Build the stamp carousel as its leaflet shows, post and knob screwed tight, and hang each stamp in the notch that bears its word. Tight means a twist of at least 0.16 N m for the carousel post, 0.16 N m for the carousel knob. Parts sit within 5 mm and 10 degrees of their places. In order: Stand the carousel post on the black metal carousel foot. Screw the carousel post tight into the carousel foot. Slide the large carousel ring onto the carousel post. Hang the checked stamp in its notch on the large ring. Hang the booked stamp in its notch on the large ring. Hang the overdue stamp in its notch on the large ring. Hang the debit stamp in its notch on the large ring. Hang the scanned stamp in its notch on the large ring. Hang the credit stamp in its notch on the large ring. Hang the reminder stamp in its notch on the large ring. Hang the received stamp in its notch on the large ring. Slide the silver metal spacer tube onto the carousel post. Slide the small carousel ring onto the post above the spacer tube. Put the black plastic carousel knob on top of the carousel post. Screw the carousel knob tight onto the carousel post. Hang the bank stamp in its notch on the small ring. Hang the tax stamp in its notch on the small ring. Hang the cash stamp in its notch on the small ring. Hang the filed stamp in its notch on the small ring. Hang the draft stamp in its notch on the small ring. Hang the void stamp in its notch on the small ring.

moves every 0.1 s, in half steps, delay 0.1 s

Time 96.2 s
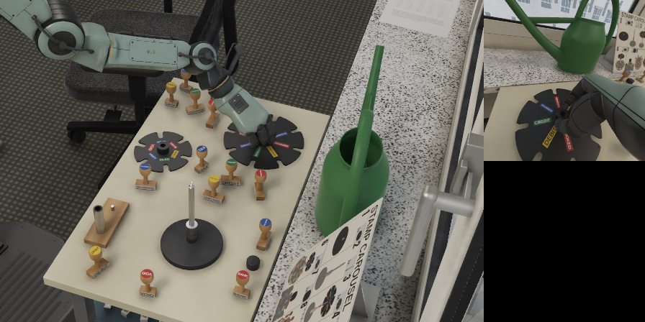C545 R530823597533591524559500420011t520534648i521577649m508553583r487549574e416738577

R494440475m500500496r500501497
R489430466
R487424462t501508498m500500497r500501497
R486420456500502500500
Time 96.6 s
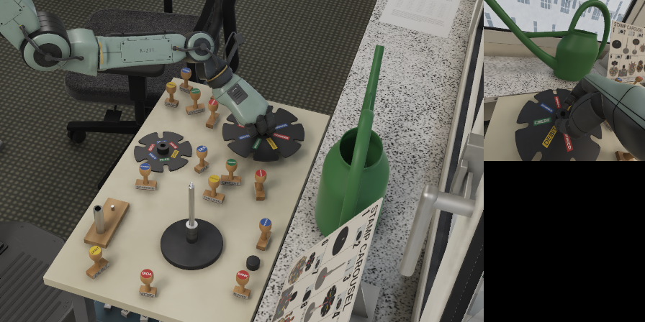C545 R528809591533591524559500419011t520534648i521577649m508553578r487550570e407744572

R485416450m500501498r500501498
R482418445
R478420440500502500500
R474424436
